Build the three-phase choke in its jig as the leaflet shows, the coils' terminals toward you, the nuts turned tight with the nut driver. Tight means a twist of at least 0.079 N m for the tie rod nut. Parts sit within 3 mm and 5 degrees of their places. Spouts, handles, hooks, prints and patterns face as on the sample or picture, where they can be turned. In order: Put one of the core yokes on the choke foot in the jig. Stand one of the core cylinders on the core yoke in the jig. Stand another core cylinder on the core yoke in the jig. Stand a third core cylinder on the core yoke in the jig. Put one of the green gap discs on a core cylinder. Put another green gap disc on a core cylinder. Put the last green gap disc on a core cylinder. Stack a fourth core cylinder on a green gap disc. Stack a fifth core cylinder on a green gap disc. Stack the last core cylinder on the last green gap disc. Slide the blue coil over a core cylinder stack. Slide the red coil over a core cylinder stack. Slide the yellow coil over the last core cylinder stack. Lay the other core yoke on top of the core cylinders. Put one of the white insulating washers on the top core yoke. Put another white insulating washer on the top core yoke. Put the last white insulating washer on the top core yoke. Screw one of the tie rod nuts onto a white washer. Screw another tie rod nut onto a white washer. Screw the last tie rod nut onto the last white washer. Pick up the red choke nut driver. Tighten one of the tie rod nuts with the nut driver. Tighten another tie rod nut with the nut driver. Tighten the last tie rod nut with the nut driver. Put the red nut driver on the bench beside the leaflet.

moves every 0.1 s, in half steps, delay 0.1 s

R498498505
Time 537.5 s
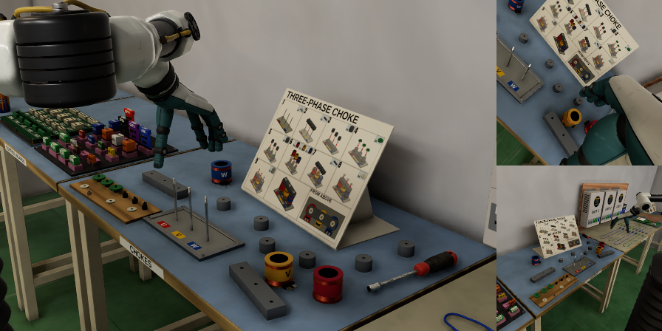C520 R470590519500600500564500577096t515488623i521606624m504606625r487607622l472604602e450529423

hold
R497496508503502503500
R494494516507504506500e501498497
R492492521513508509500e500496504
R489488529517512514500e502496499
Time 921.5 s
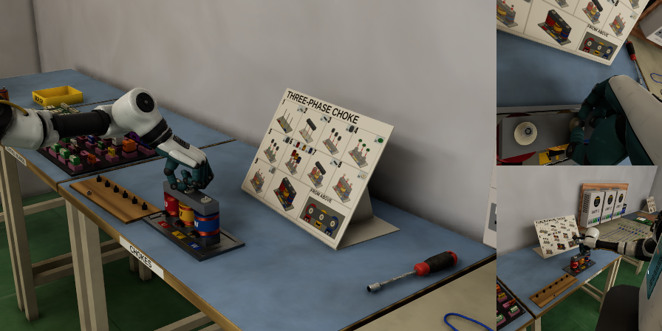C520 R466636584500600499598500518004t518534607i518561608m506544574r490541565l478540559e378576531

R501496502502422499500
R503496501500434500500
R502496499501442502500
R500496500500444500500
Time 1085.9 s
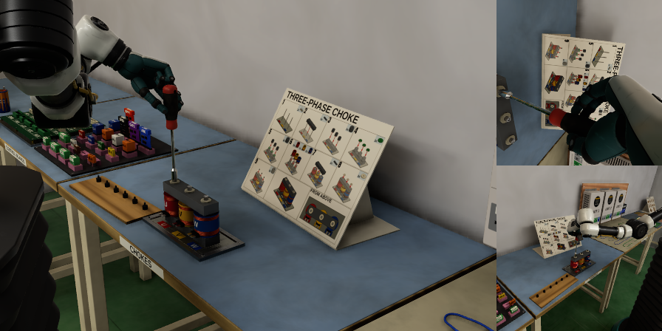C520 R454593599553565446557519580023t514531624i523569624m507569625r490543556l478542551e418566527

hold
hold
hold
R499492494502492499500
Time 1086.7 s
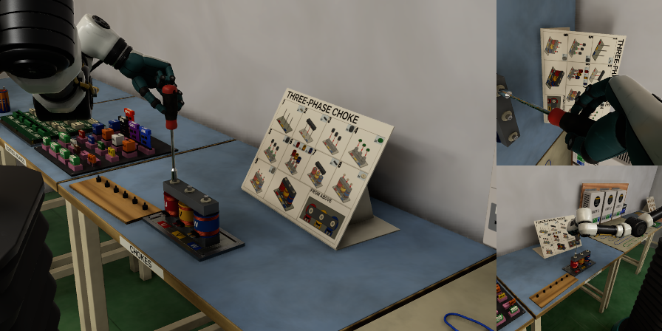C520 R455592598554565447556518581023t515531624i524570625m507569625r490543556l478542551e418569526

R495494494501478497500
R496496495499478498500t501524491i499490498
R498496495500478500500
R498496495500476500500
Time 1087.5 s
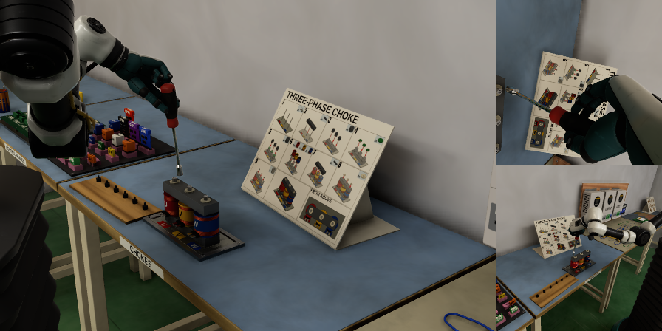C520 R454591598567565465531518593023t518532624i524571625m507569625r490543556l478542551e417579518

hold
R494492496495488502500
R490490493492476506500
R488490492489468505500t499524491
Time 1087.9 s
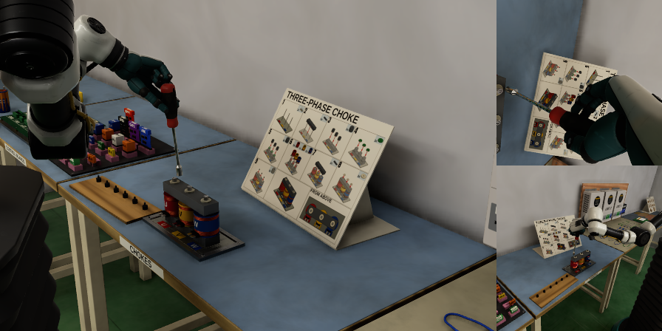C520 R454591598568565466528519594023t518531624i524570625m507569625r490543556l478542551e417580518

R490492492490464502500
R490494492494462501500
R491496491497460499500
R494496492498460496500
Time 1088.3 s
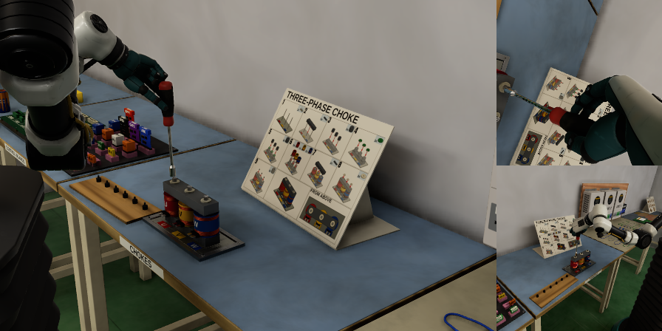C520 R453590597573565480503526596023t516531624i524570625m507569625r490543556l478542551e417584514

R496498491498462496500
R496498491498462496500
R496496491499460498500
R496496491498460496500
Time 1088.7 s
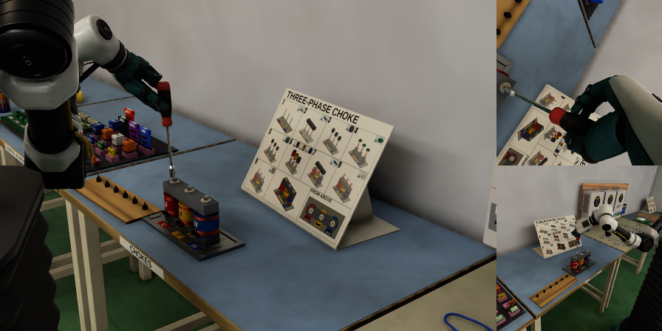C520 R452590597578563504473528592023t516531624i524570625m507569625r490543556l478542551e419591506

R497496493498460496500
R497496493497460497500
R497496493497462497500
R499498492497462497500
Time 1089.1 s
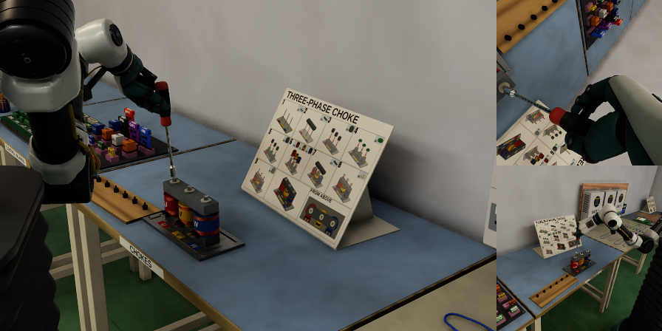C520 R451590596575562525448530580023t516531624i524570625m507569625r490543556l478542551e423595502

R497498493497460497500
R499496494497460497500
R499496494497460497500
R499496494497462497500t499524491m499484494
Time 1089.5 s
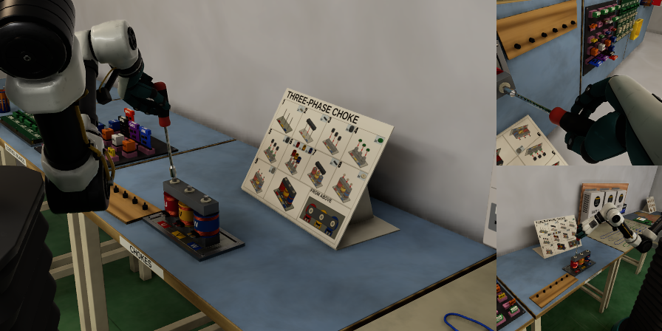C520 R451591596568561542431533564023t516531624i524570625m507569625r490543556l478542551e429597500

R498496495495462498500
R498496496495462498500
R500496496495460498500
R500496496495460498500
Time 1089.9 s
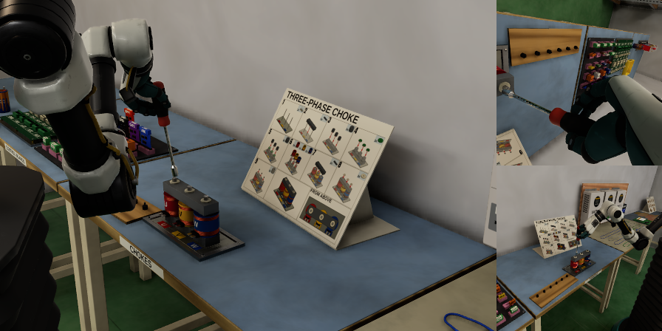C520 R451590596555561557417536542023t515531624i524570625m506569625r490543556l478542551e440597499

R500496496495460498500
R498496496495462498500
R499496498495462498500
R499494498495460498500
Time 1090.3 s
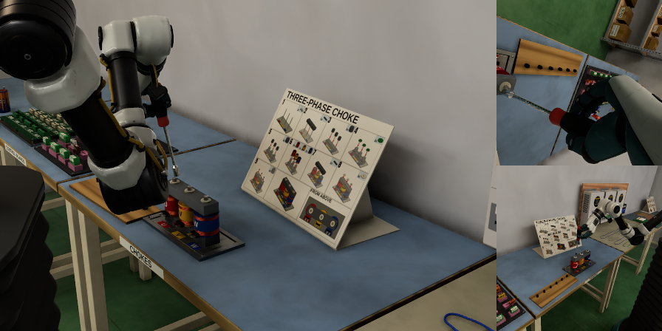C520 R450591596536563569409539512023t515531624i524570625m506569625r490543556l478542551e455593499

R499496498495460498500
R499496498494460496500
R500496500494462496500
R500496500495468498500
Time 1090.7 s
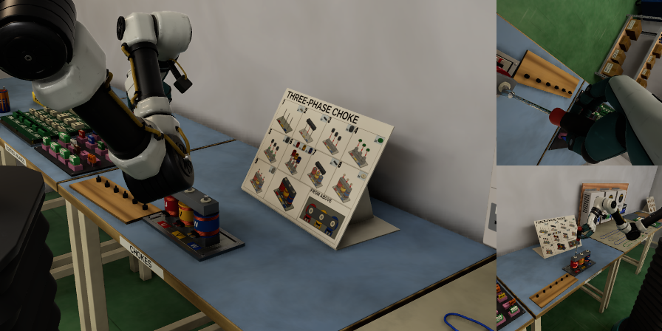C520 R450591596519565574410541487023t515531624i524570625m506569625r490543556l478542551e461589501

R499498498496476500500
hold
R499496498500496500500
hold
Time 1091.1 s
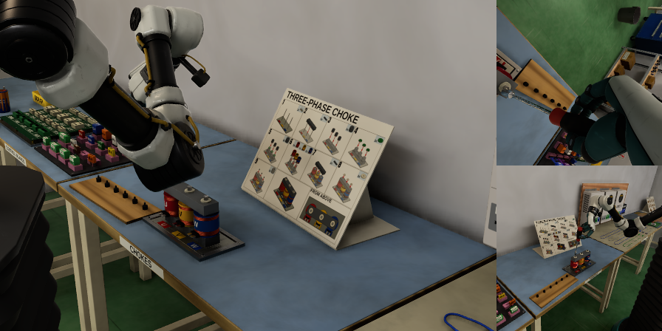C520 R450591597506567574414541470023t515531624i524570625m506569625r490543556l478542551e465586503

R497496497
R497498497
R498500496501500506500
R501500497501500511500t502524491
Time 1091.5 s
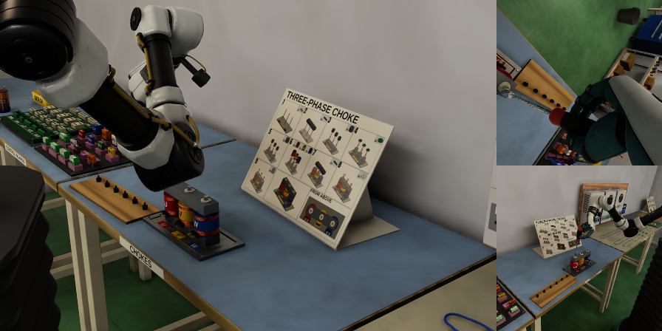C520 R449591597506567574414541470023t515531624i524570625m506569625r490543556l478542551e466586503

R501498497500502509500
hold
hold
hold
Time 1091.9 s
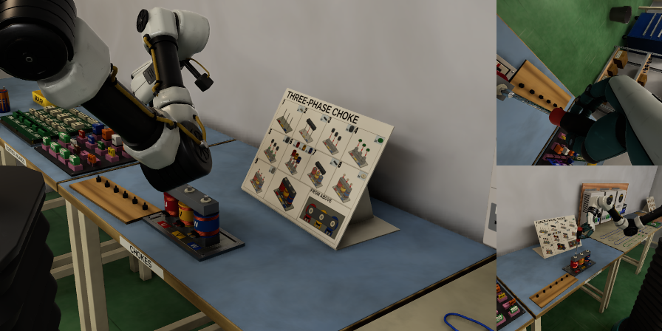C520 R450592597503567574412536470023t515531624i524570625m506569625r490543556l478542551e468585502

hold
R497494497
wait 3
R497498497500498500500
R499500498
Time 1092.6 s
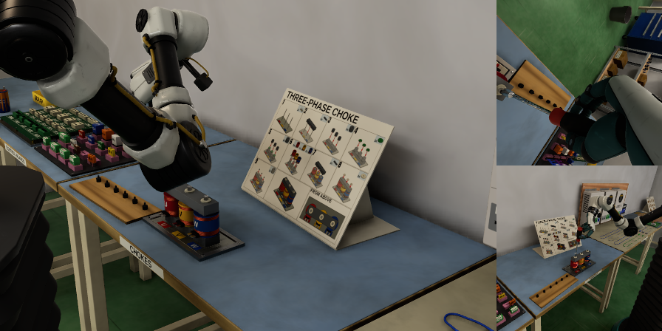C520 R449591597503567574412536470023t515531624i524570625m506569625r490543556l478542551e467585502

R499502498
hold
hold
hold
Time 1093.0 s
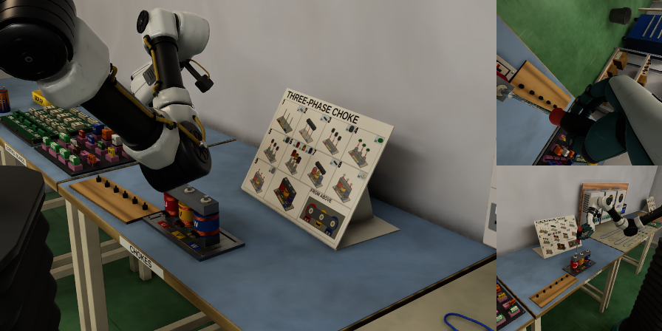C520 R450592597502567574412536469023t515531624i524570625m506569625r490543556l478542551e468585502

R503498497
R509498496500502500500
R507500497503514501500
R503500497504530500500
R496500495506538499500
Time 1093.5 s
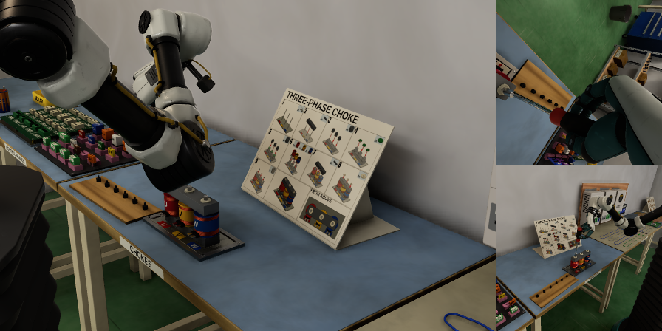C520 R451592597505567574411536473023t515531624i523570625m506569625r490543556l478542551e469586501

R492502497508538499500
R492502497508538499500
R493500499506538499500
R491498500506538499500
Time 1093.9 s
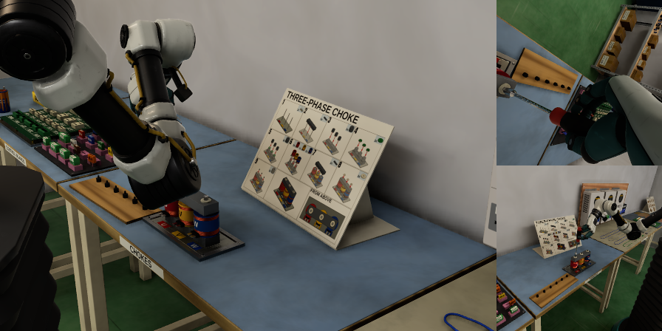C520 R451593596524563573407537499023t515531624i523570625m506569625r490543556l478542551e462592497

R491498500508538499500
R490498498508540499500
R492496497508538499500
R495496498504524498500
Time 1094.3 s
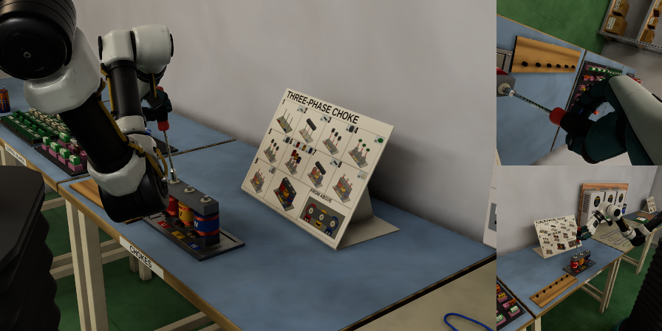C520 R450593596546560566411535530023t515531624i524570625m506569625r490543556l478542551e446598496

hold
R499496498501502497500
R499496498
hold
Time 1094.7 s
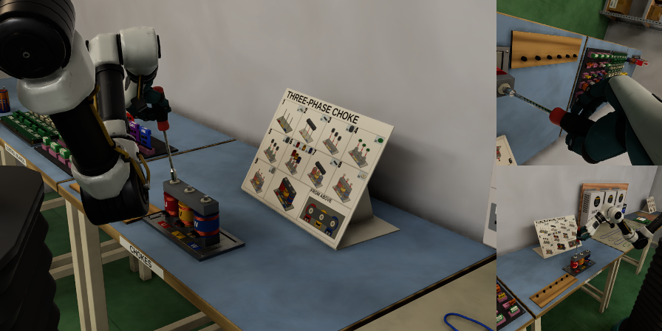C520 R450593596551559563414536536023t515531624i524570625m506569625r490543556l478542551e444598496

R499496498502504499500
R505494498502510505500
R511494499503518512500
R515494500504522514500
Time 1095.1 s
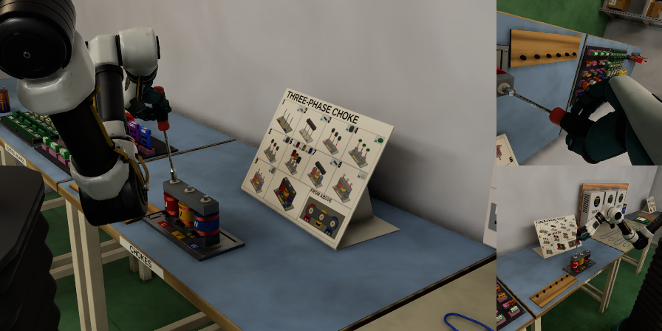C520 R451593596552560561414533540023t515531624i524569625m507569625r490543556l478542551e445598495

R515494500504524514500
R514494498502524514500t504525491
R513494499502522514500
R508496499501514508500
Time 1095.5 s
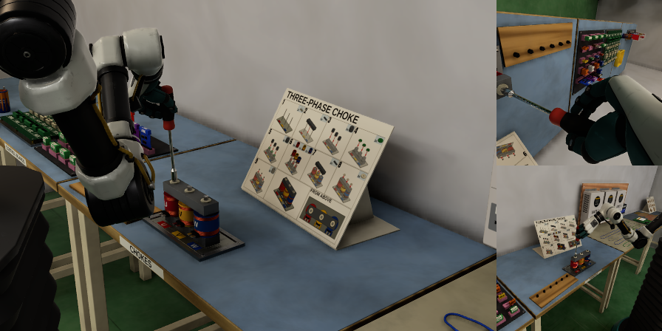C520 R454593596554564555418524552023t514531624i524569625m507569625r490543556l478542551e446598495

hold
R499496498500502500500
hold
R497496499500504500500
R496496500502514499500
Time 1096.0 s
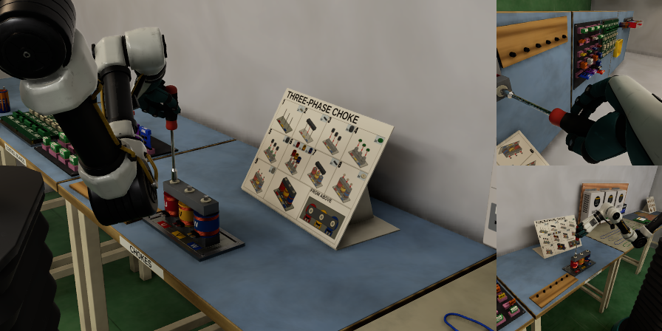C520 R456593596554566552421520557023t514530624i524569625m507569625r490543556l478542551e447598495

R494496501502526499500
R492496501501534497500
R492496501501536497500t506526490i499492498m499485494
R494496501501534497500
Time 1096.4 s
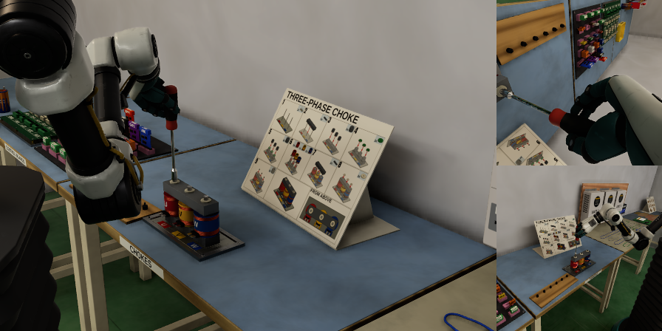C520 R455593596561566543430520569023t514530624i524569625m507569625r490543556l478542551e439598497

R496496500502534499500
R494496501502534499500
R495496502501534497500
R495496502499536498500
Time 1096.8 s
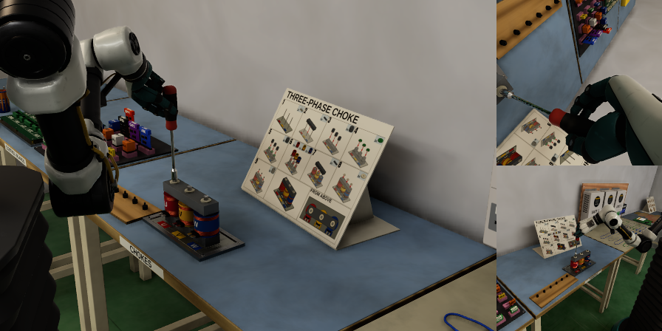C520 R455593596570566527449520583023t514530624i524568624m507569625r490543556l478542551e429597500

R495496502501534497500
R496496500501522497500
Rt507527489i498493499
hold
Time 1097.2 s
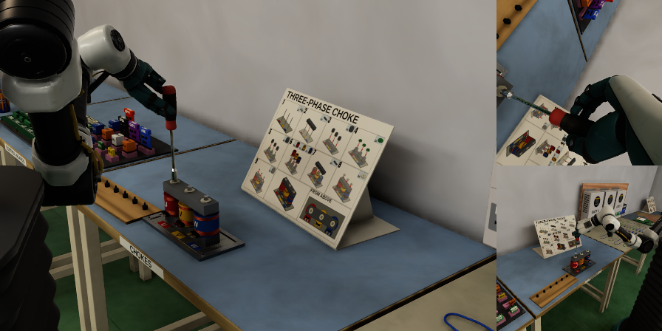C520 R454593597575565512467520592023t513530624i524568624m507569625r490543556l478542551e422594503

hold
hold
R498496501500518500500
R496494502502532499500
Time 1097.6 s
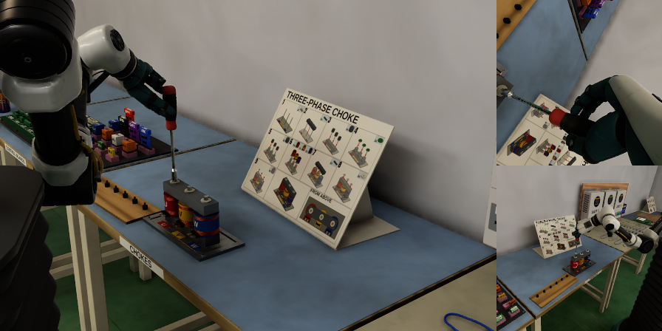C520 R454593597575565512467520592024t514530624i524569625m507569625r490543556l478542551e422594503

R495494504502538499500t508527489
R495494504501538497500
R497494503501538497500
R496494502501536497500
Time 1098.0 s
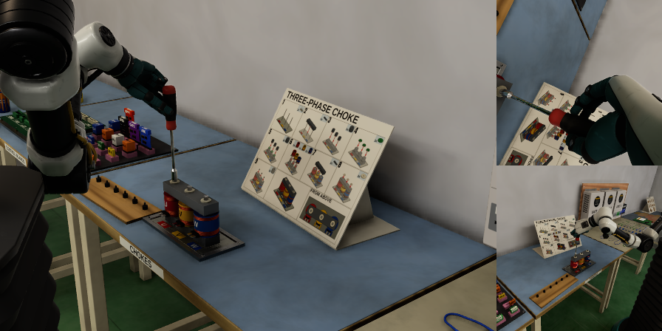C520 R454593597575565495489520597024t514530624i524569625m507569625r490543556l478542551e419590508

R497494499502524499500
R497494499502512499500
R498494496t509528489
hold
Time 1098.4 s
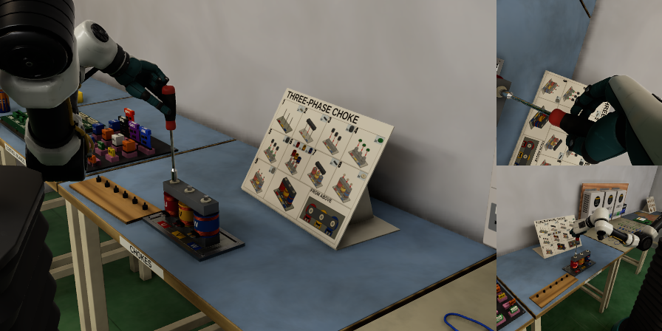C520 R454593598574565483505519598024t513530624i524568625m507569624r490543556l478542551e418587511

R498494496499504498500
R498494501499516498500
R499494503502530499500
R500496504502536499500t510528488m498486495
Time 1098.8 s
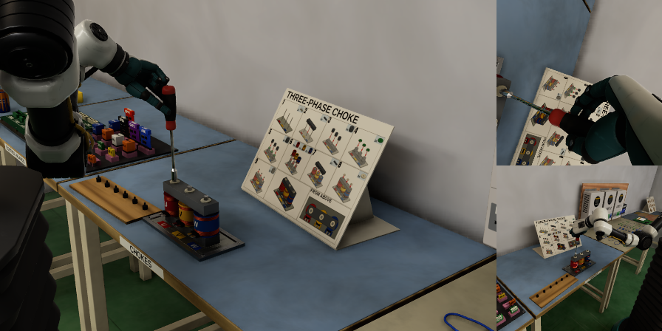C520 R454593598572566476514519597024t513530624i524568625m507569624r490543556l478542551e417584514

R501494502502534499500
R500494500502524499500
hold
hold
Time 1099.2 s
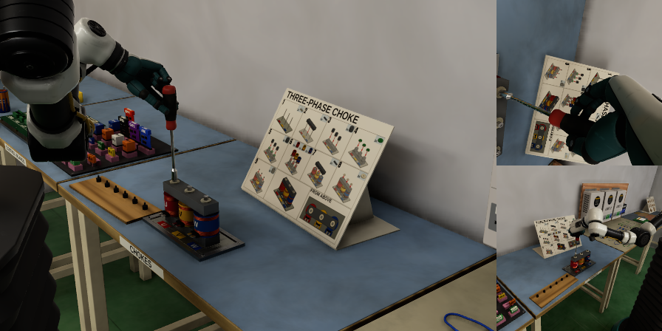C520 R454593598567566466529519594024t513529624i524568625m506569624r490543556l478542551e417580517

R499496498502512499500t512529488m499486496
R500496500502522499500
R501496502501528497500
R500496500501528497500
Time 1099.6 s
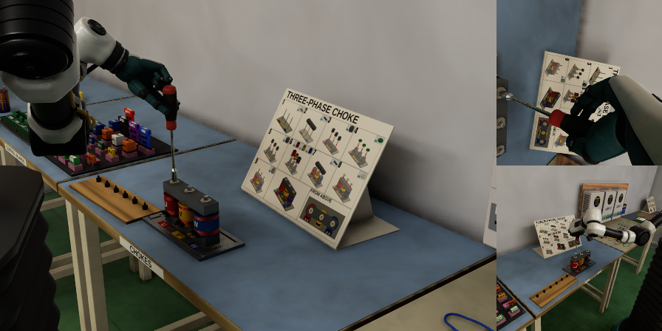C520 R454593598564566461537518591021t517532624i523567625m506569625r490543556l478542551e417578519

Rt498523491i499491497m500484494
R497496499500506500500
Rt495504499i500494498m500496499
Rt497504499i500492498m500497500
